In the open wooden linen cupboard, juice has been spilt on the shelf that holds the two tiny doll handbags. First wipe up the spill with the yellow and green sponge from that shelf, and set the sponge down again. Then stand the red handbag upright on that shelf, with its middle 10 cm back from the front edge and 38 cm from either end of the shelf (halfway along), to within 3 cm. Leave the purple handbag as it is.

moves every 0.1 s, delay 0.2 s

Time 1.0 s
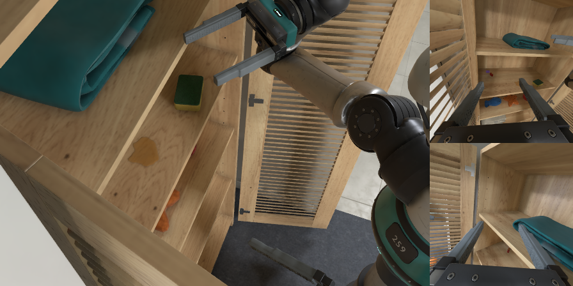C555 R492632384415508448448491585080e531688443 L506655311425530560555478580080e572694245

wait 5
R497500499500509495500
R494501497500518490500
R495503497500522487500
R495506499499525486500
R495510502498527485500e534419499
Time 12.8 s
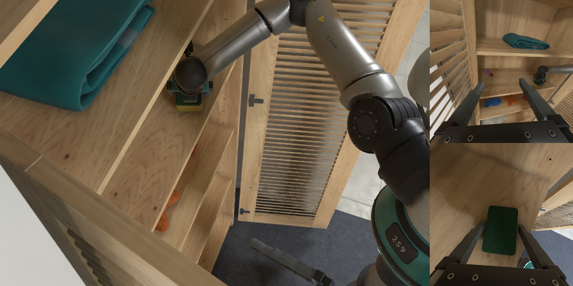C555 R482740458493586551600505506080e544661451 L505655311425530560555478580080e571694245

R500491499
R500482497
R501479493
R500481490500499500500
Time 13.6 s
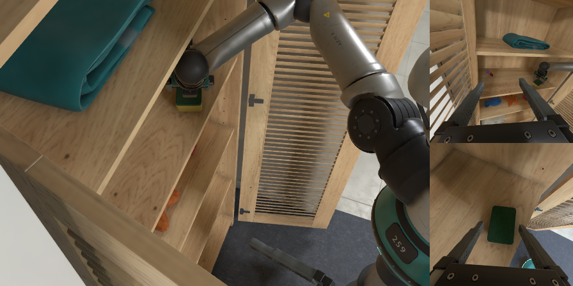C555 R481731454491585551599505509080e545659451 L506655311425530559555478580080e571694245

R476501471504482503500
R476502471503482503500
R475502471503482503500
R474501470504481503500
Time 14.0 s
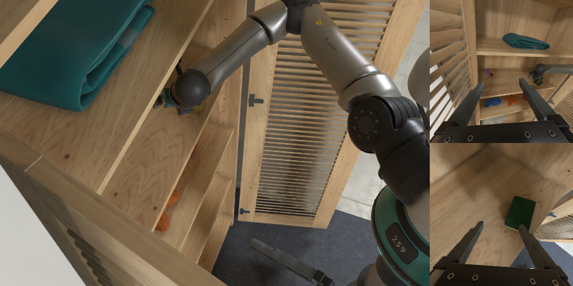C555 R472731441475582552594508533080e540667450 L506655311425530559555478580080e571694245

R474500470503481503500
R473501470503482502500
R472500469503482502500
R472499469503482503500e488516489
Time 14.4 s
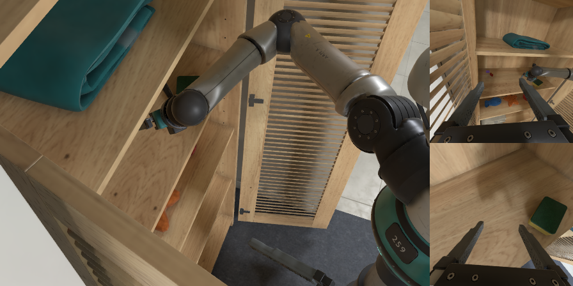C555 R462731430460579547583509556080e535677447 L506655311425530559555478580080e571694245

R471499468503481503500e488514488
R471499468503481502500
R470499467502482502500
R468498465502482502464
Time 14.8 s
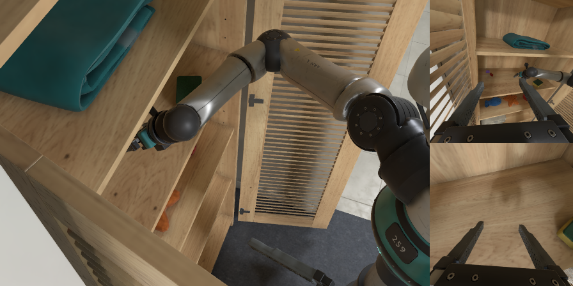C555 R448731414444575536561508579080e529686441 L506655311425530559555478580080e571694245

R467498464502481502500
R466497464502481502500
R464497463503481502500
R462497461503482501500
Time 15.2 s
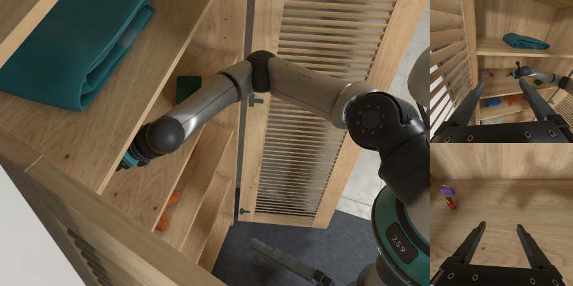C555 R434730398434572521536506593066e522693433 L505655311425530559555478580080e572694245

R461497460502483501500
R463498462502484501500
R468499467502486502500
R474500474501490502500
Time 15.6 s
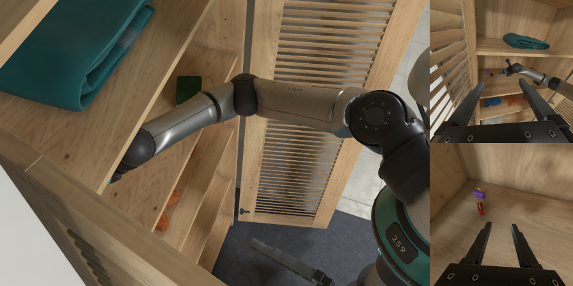C555 R418729381430571505509502600044e513696419 L505655311425530559555478580080e572694245

R484500485500494501500
R493500494
R499501499500499500500
hold
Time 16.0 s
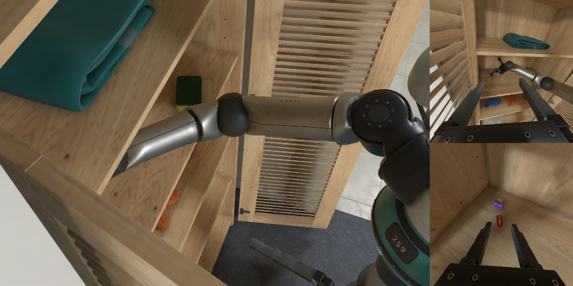C555 R406729370429570495493500600044e507695407 L505655311425530559555478580080e572694245

R500500501
hold
hold
hold
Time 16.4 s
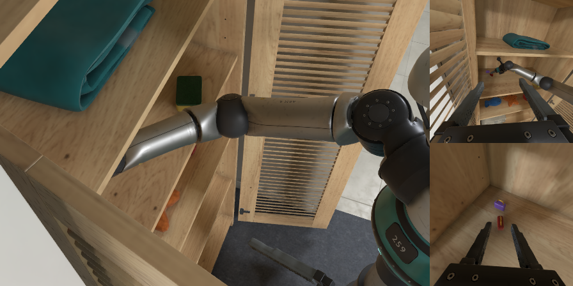C555 R406729369429570494492500600044e507695407 L505655311425530560555478580080e572694245

R494507499500498499500
R489514498500496499500
R486518497500495498500
R486519498500495498500
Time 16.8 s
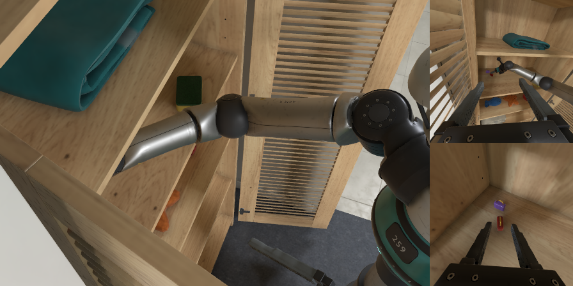C555 R405730370429570494491500600044e507695405 L506655311425530560555478580080e572694245

R489518498500496499500
R493516499
R496510499
R498505500
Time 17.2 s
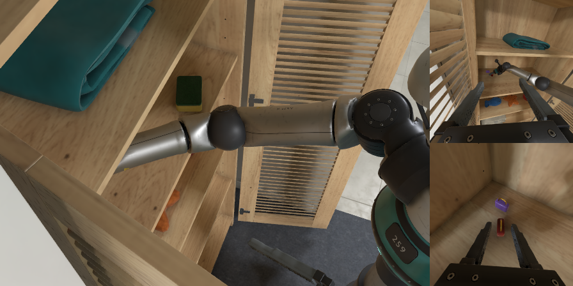C555 R400738369432572489484500599044e505694398 L505655311425530559555478580080e572694245

R500502500
hold
hold
hold
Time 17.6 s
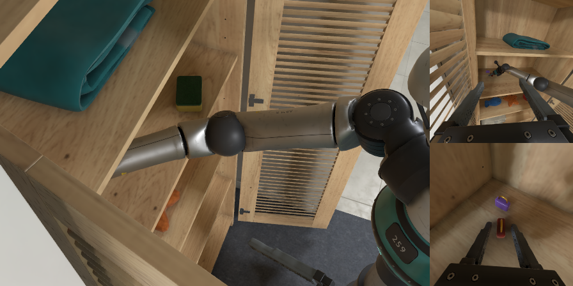C555 R398741368431572489484500599044e504695395 L506655311425530559555478580080e572694245

R500500500500500500469
hold
hold
hold
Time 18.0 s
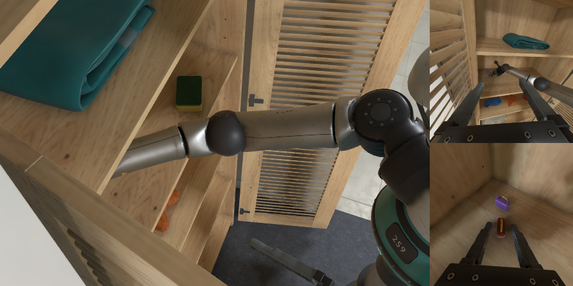C555 R399741368431572489484500599042e504695395 L505655311425530560555478580080e572694245

hold
hold
hold
R500500500500500500494
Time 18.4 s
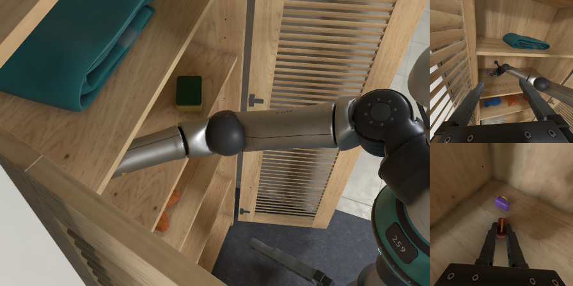C555 R399741368431572489484500599017e504695395 L506655311425530560555478580080e572694245

hold
hold
hold
hold
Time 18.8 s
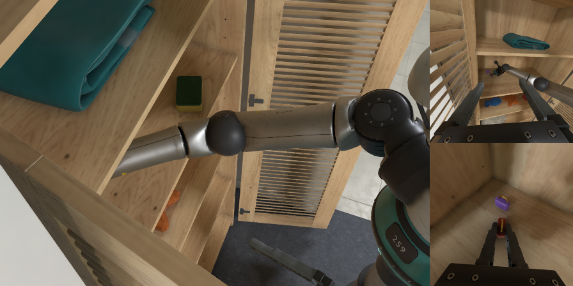C555 R399741368431572489484500599017e504695395 L506655311425530560555478580080e572694245

R507491506500499500500
R516483514
R527483525
R536489531500499500500
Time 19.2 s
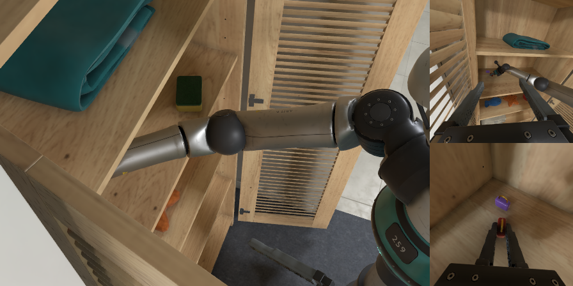C555 R400740369431572489484500599017e505695398 L505655311425530560555478580080e572694245

R541493534
R542496534500499499500
R542498534500498499500
R542499534
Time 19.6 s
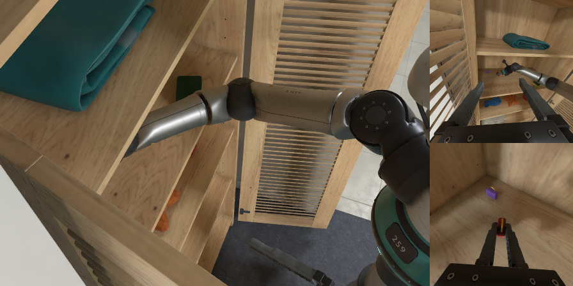C555 R414734382431571488483500599017e515696421 L505655311425530560555478580080e572694245

R542500534
R541502533500499499500
R542504533
R541505532500499500500
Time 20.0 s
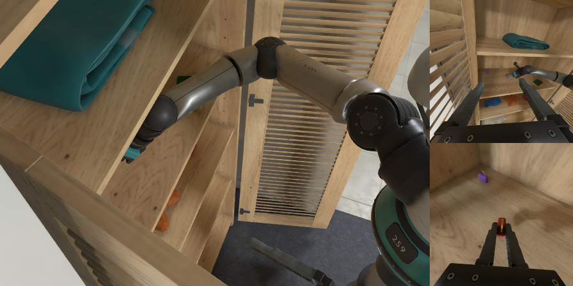C555 R432734397431572487482500598017e529686442 L506655311425530560555478580080e572694245

R536507530500499500500
R531510526
R522513519500499499500
R515514513
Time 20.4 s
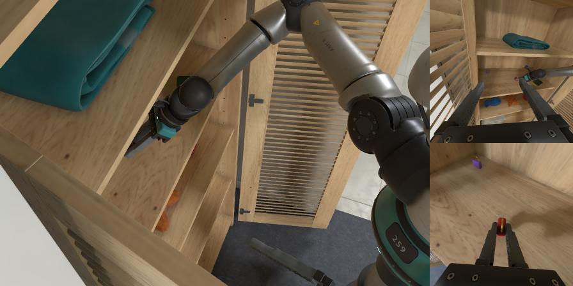C555 R447735410431571487481499598017e542662450 L506655311425530560555478580080e572694245

R508511506
R502505501
R500503500
hold
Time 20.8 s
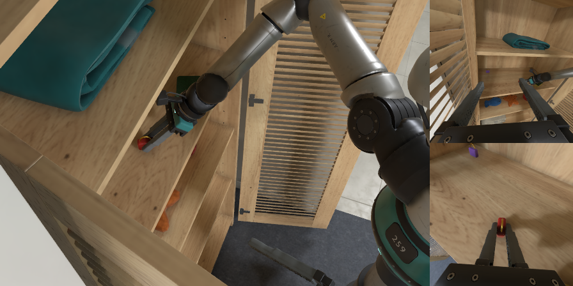C555 R456741418432572486479500598017e546658451 L506655311425530560555478580080e572694245

hold
R500501501500500500526
hold
R499500500
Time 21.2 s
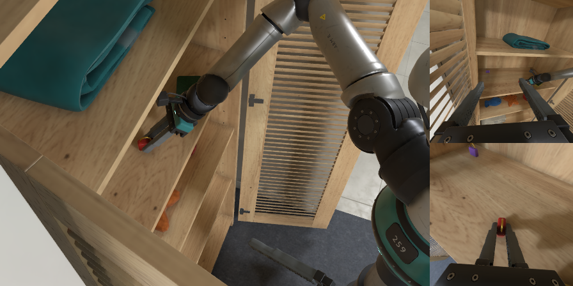C555 R456741417432572486480500598017e546658451 L506655311425530560555478580080e572694245

hold
hold
hold
R505494501500500500537
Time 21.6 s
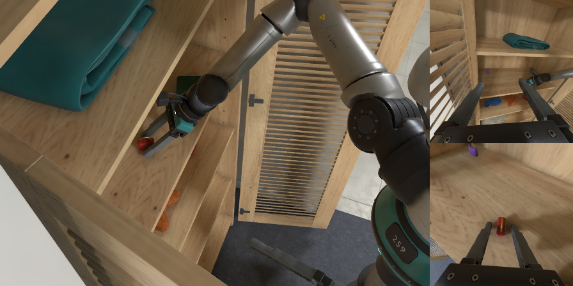C555 R456742418432572486480500598043e546658451 L506655311425530560555478580080e572694245

R513483502
R524475504
R536474507500501500500
R542477508
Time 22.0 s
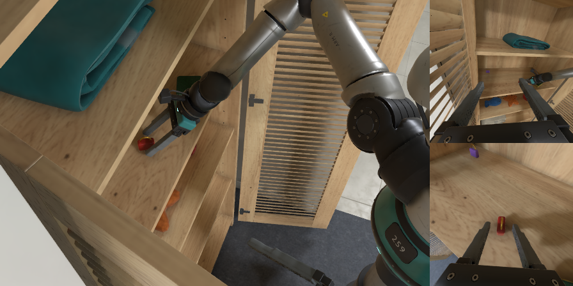C555 R458740418432572486480500598050e549655451 L505655311425530560555478580080e572694245

R542482508
R537488507e540487499
R529491505500501500500
R518494503
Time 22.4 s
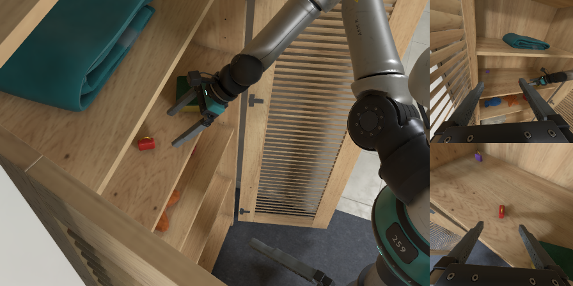C555 R475728421431572487481500598080e565642451 L506655311425530560555478580080e572694245

R508498502
hold
hold
hold
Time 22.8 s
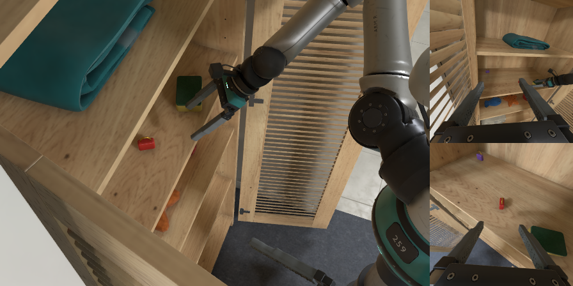C555 R484725423431571487481499598080e576640451 L506655311425530560555478580080e572694245

hold
hold
hold
hold
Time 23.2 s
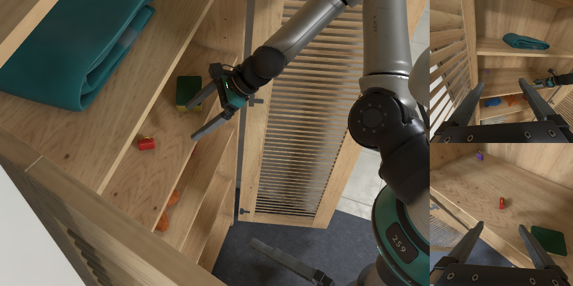C555 R484725423431572487481500598080e575640451 L506655311425530560555478580080e572694245

hold
hold
hold
hold
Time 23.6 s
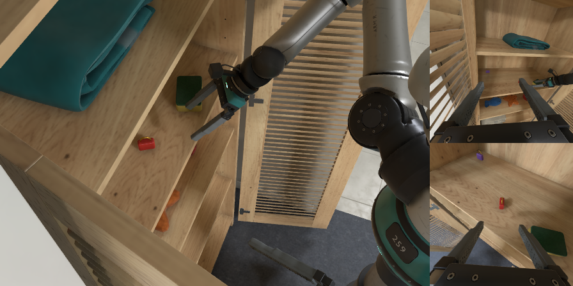C555 R484725423431572487481500598080e575640451 L506655311425530560555478580080e572694245

hold
hold
hold
hold
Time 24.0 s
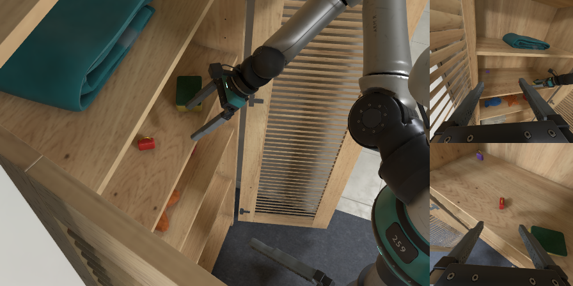C555 R484725423431572487481500598080e575640451 L506655311425530560555478580080e572694245

hold
hold
hold
hold
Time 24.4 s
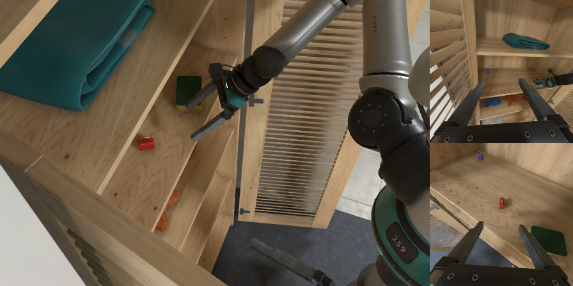C555 R484725423431572487481500598080e575640451 L506655311425530560555478580080e572694245

done
